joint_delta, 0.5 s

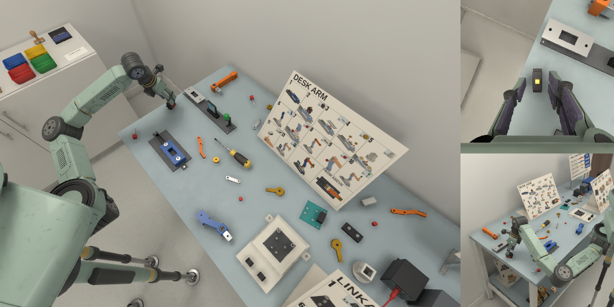R joints -55 89 68 104 98 96 -37, 787 35 70, 34 -6 -94, -16 -99 0, 42. Torso joints 591. Base. Camera 177 -476 795, 47 18 -86, 27 -96 -5

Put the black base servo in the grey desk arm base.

R499482514507519489499500 T499 B500500500
